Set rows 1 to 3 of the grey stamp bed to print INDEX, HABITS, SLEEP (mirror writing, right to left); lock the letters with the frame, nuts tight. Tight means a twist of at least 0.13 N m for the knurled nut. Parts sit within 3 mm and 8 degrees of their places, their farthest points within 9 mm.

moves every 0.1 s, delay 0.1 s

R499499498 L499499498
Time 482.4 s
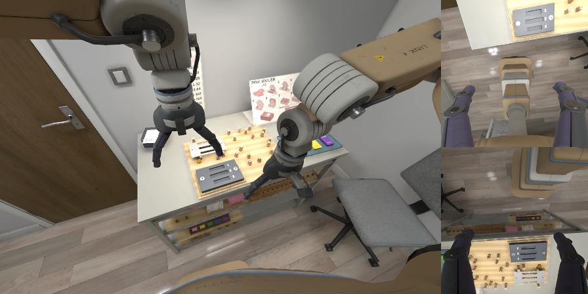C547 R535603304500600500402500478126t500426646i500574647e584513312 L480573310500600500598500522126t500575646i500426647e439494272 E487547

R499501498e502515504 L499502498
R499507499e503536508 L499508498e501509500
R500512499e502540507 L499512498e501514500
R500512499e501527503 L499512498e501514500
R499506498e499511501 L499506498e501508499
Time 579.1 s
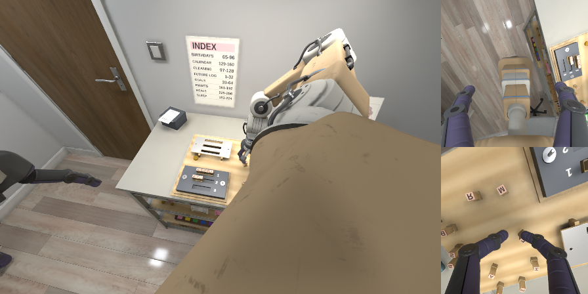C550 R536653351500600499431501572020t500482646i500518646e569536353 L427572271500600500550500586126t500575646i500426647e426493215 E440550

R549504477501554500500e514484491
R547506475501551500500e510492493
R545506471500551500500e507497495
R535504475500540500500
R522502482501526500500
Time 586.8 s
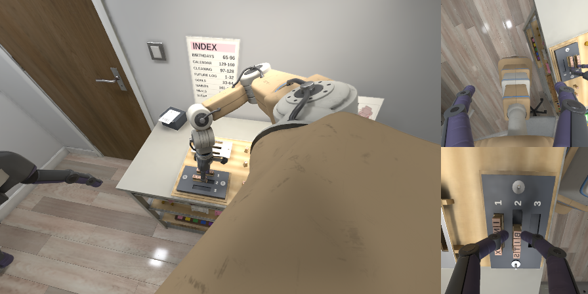C550 R487652340499600499477499403020t500482646i500518647e532558360 L427572271500600500550500586126t500575646i500426647e427493215 E440550

R551495521500515500500
R555498523500517500500
R556498524500517499500
R557499525500517499500
R555499524500516500500
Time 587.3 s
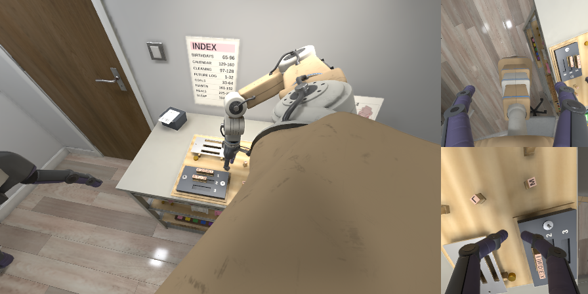C550 R513651351499600500451499413020t500481646i500518647e554549359 L427572271500600500550500586126t500575646i500426647e426493215 E440550

R555500524500516500500
R555502524500516500500
R555505524500517500500
R555507524501517500500
R553508523501516500500e510496494
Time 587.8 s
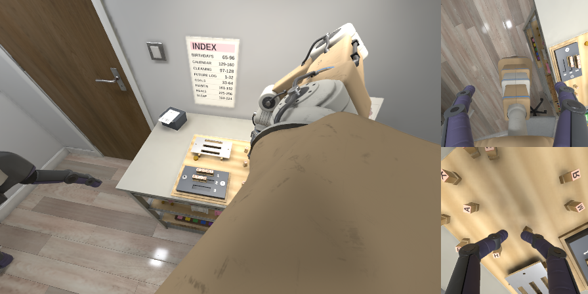C550 R546654367499600500424499435020t500481646i500518647e571536352 L427572271500600500550500586126t500575646i500426647e426493215 E440550

R549507521500514500500
R535504514500510500500
R521502508501506499500
R508501502
hold
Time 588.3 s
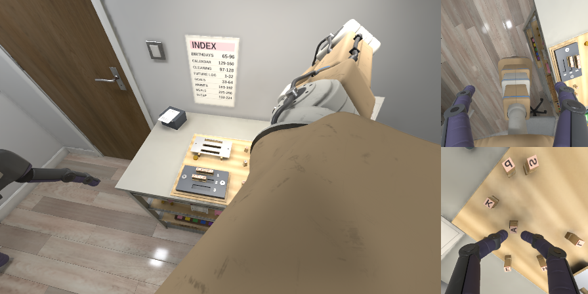C550 R563656374500600500415500448020t500481646i500518647e573535350 L426571271500600500550500586126t500575646i500426647e426492214 E440550

hold
hold
hold
hold
R500502499
R500505499500501500500
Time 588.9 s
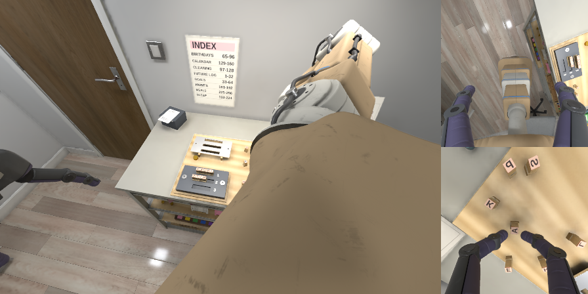C550 R563656374500600500415500448020t500481646i500518647e573535351 L426571271500600500550500586126t500575646i500426647e426492215 E440550

R500507498
R500508499
R500507499
R501504499
R500501498
